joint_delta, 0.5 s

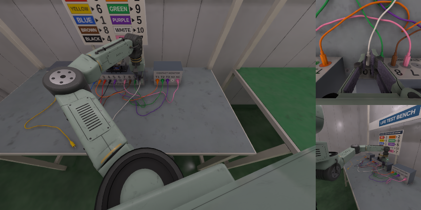R joints -32 104 94 80 -104 -89 -30, 810 -84 62, 0 0 -100, 30 96 0, 11. Torso joints 604. Base. Head -18 52. Camera 227 -23 527, 59 -19 -79, -31 -95 0

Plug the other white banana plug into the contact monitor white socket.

R498500499503503504498512
